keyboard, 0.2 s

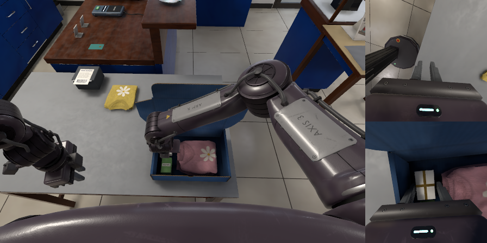R -64 691 301, 1 95 30, 100 0 -3, 54. L -321 543 152, 0 100 0, -23 0 97, 20. Base. Head 0 57. Camera 715, 0 84 54, 100 0 0

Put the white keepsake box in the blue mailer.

R> r16 s3
